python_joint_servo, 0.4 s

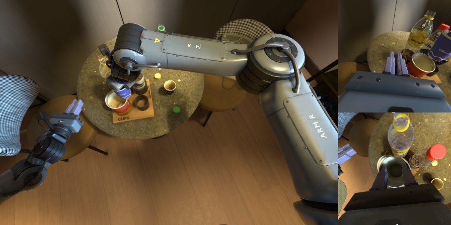R joints 92 4 -93 79 -62 -13 -62, 571 130 1023, 36 34 -87, 69 -72 1, 40. L joints 59 77 -105 119 30 -24 -111, 537 316 969, 92 -23 -30, -24 -97 0, 8. Torso joints 434. Base. Camera 215 -9 1541, 36 -6 -93, -17 -99 0
right.servo_j([1.597, 0.068, -1.617, 1.376, -1.082, -0.234, -1.074])
right.gripper.move(0.040)
left.servo_j([1.036, 1.352, -1.836, 2.072, 0.528, -0.424, -1.932])
left.gripper.move(0.008)
torso.move(0.434)
base.move(0.000, 0.000, 0.000)

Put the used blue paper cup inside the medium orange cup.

right.servo_j([1.581, -0.032, -1.642, 1.251, -1.022, -0.162, -1.221])
right.gripper.move(0.042)
left.gripper.move(0.009)
